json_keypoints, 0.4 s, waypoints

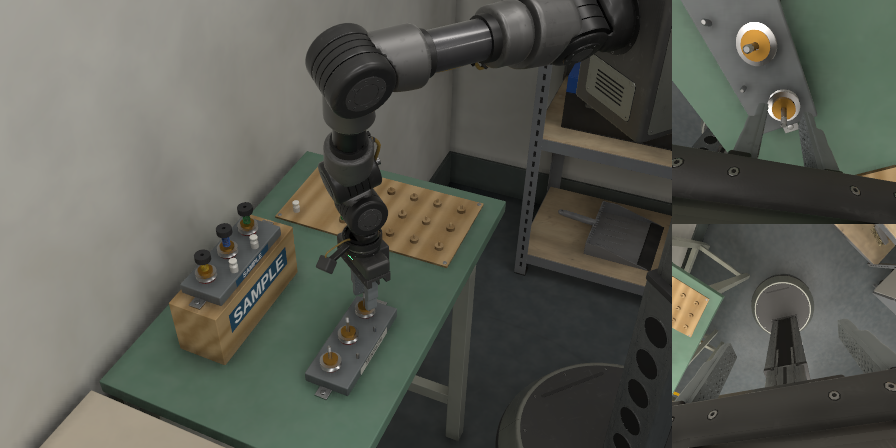R 306 -81 478, 0 0 -100, 0 -100 0, 110. L 102 603 60, 0 0 -100, 99 11 0, 35. Base. Camera -889 999 1125, 72 -26 -64, -37 -93 -5
{"right": {"points": [305.8, -80.7, 598.1, 305.8, -15.8, 478.1, 305.8, -145.8, 478.2]}, "left": {"points": [102.2, 603.3, 179.6, 129.6, 606.0, 59.7, 75.4, 600.1, 59.5]}, "base": [0.0, 0.0, 0.000]}

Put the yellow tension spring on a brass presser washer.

{"right": {"points": [305.4, -81.3, 598.2, 305.4, -16.4, 478.2, 305.5, -146.4, 478.2]}, "left": {"points": [159.8, 581.8, 227.6, 187.4, 583.9, 107.7, 133.2, 578.1, 107.5]}, "base": [-0.1, 0.1, -0.001]}
